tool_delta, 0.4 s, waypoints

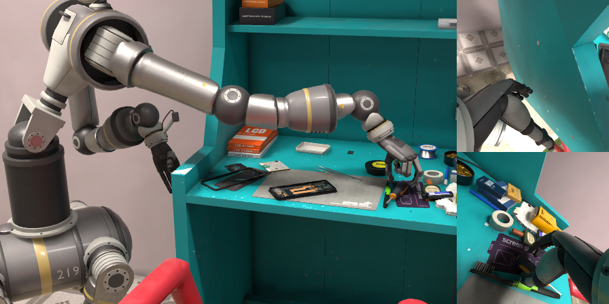R 395 626 1522, 0 100 0, 86 0 -52, 40, tips 13 13 104, 20 65 105, 5 66 105, -8 34 55, -17 33 50. L -156 680 1697, 25 41 -88, -31 -83 -47, 81, tips 13 10 103, 18 -89 104, 3 -89 105, -11 -90 102, -24 -88 86. Camera 1407, -1 34 94, 100 3 0

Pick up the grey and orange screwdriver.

R500500513t500500500i500500500m500500500l499500500
